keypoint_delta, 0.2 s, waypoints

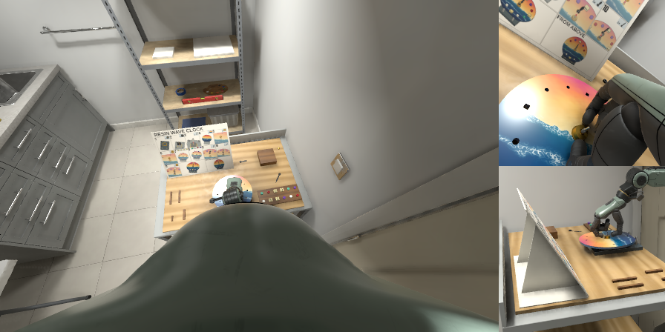R -94 911 390, 1 100 0, -3 0 100, 16, tips 22 32 129, 23 80 130, 8 53 89, -13 49 80. Base. Camera 968, 0 85 53, 100 0 0

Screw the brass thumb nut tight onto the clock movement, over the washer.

R501500501506501496490501504t500500500i500500500m500500500r500500500 B500500500
